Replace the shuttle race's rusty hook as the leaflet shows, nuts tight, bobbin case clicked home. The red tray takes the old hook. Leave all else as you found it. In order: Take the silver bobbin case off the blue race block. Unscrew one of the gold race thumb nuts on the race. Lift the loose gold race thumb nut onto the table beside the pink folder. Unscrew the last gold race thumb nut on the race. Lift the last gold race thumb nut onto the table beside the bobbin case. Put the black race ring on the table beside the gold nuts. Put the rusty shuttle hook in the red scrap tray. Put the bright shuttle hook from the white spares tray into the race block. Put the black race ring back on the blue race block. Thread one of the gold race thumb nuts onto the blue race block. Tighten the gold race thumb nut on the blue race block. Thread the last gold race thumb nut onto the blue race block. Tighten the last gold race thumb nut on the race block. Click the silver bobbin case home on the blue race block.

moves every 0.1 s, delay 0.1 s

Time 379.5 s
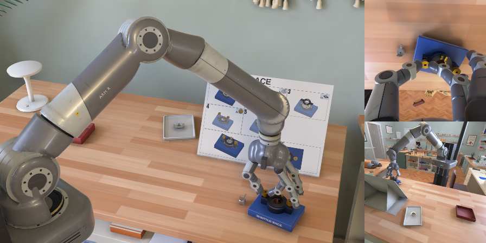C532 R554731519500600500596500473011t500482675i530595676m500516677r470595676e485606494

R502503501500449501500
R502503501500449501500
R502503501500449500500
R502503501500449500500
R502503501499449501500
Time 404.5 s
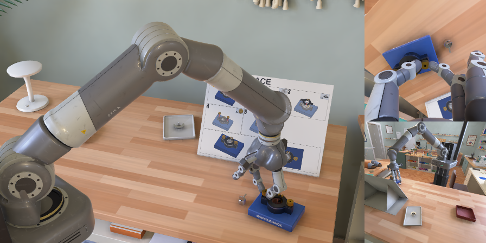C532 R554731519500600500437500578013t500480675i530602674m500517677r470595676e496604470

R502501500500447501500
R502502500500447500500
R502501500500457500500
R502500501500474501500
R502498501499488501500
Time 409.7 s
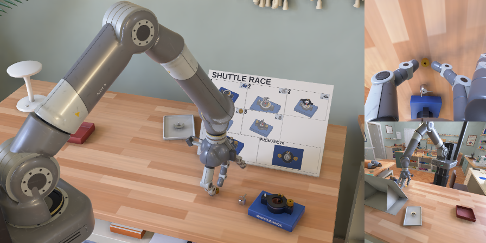C532 R519741539500600500555500584026t500474676i530617663m500523678r470622659e478597492

R510461494500522501500i500505496
R517473491500537501500i500504496
R521487489499548501500
R523497489499551501500i500504497
R523501489500551501500i500503497
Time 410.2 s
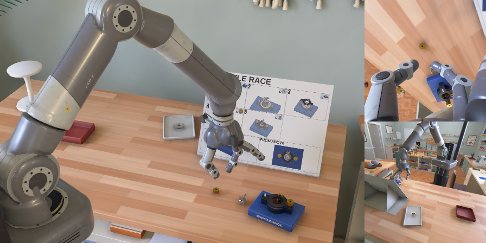C532 R524724535500600500590500543026t500474676i530621660m500523678r470624657e471590490

R522502488500551500500i500503497
R522502488499551500500
R522502489499551500500
R522503489500551500500
R522503488500551500500
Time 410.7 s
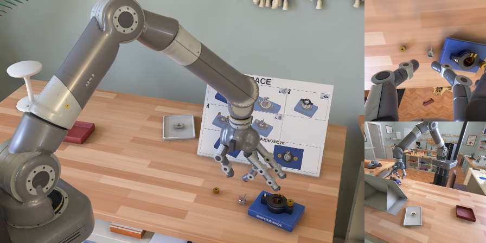C532 R536724528500600500585500447026t500474676i530624657m500523678r470624657e472595497

R522502487499551500500
R522502489499551500500
R522502489500551499500
R522502489500551499500
R522502489500551500500
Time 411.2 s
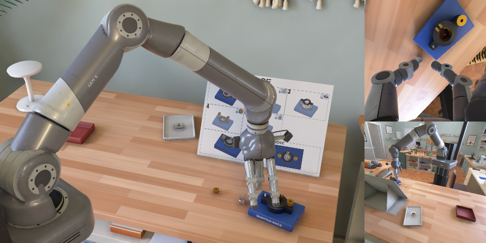C532 R547724522500600500501500400026t500474676i530624657m500523678r470624657e474604504

R523503489499551500500
R523503489499551500500
R522502489500550500500
R523502489500551500500
R523502489499551500500
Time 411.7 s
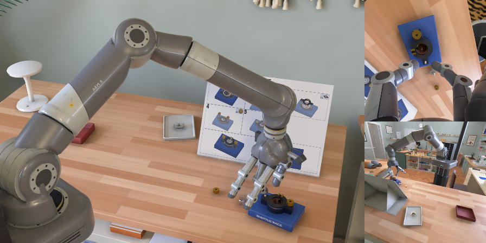C532 R557724515500600500417500445026t500474676i530624657m500523678r470624657e478616510

R523503489499550500500
R522502490500548499500
R520502491500542499500
R515502493500532500500e471512530
R511503496500520500500e467510532
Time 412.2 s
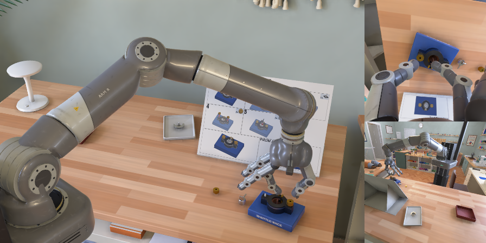C532 R568724509500600500406500534026t500474676i530624657m500523678r470624657e484630512

R507502500500508500500e465500530
R504502500499502500500
R503502500
hold
R503505501500499500500
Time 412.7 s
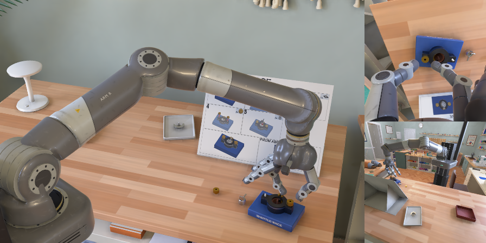C532 R570724508500600500414500551026t500474676i530624657m500523678r470624657e484636514

R503512501e465501530
R503518500e466509532
R503519501e465505531
R503514501e465498529
hold
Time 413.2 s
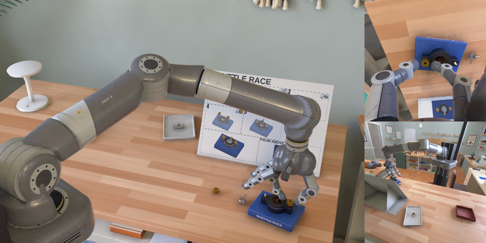C532 R570730508500600500414500551026t500474676i530624657m500523678r470624657e484641515

hold
R503503501
Rt500505500m500494500
hold
Rt500505500m500494500
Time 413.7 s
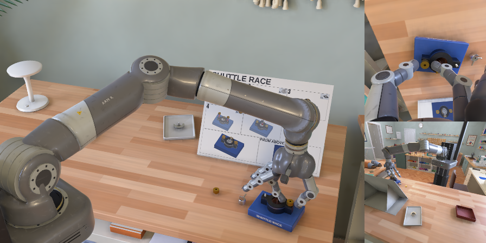C532 R570731508500600500414500551024t500475676i530624657m500522678r470624657e484642516

Rt500502499m500496498
Rt500508497i500496504m500487495r500496504
Rt500513495i500493506m500479491r500493506
Rt500513495i500493506r500493506
Ri500492506r500492506
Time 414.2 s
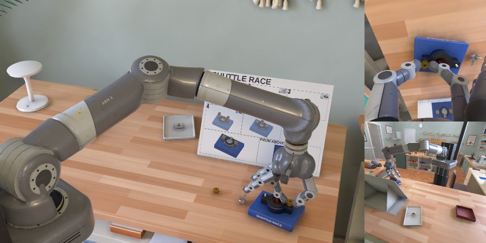C532 R570731508500600500414500551014t500479675i530620661m500517678r470620661e484642516

Ri500492506m500482492r500492506
Ri500492506r500492506
Rt500511496i500492505m500482493r500492505
R503502501500492500500t500515494i500492505m500476489r500492505
R503502501500472500500t500519492i500494504m500470485r500492505
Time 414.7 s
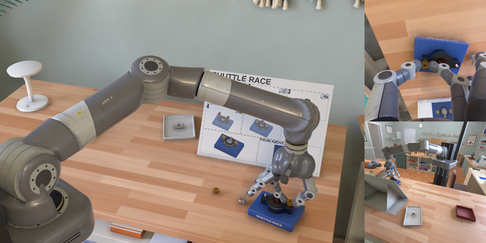C532 R570731508500600500413500549014t500479675i530608670m500517678r470608670e484642516

R503502501500455501500t500520492i500493504r500492505
R504502501500449501500i500496502r500494503
R504501501500448500500r500497501
R503502501500449500500i500498501r500498501
R503502501499449500500t500518492i500497501r500497501
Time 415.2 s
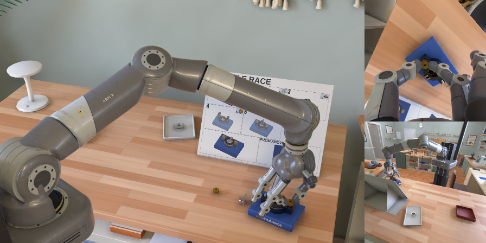C532 R570731508500600500407500464012t500481675i530601674m500516678r470599675e486634511

R503502501499449500500
R503502501500449501500i500497501m500471486
R503502502500449501500i500497501r500498501e474471512
R503502502500449500500
R503502502500449500500
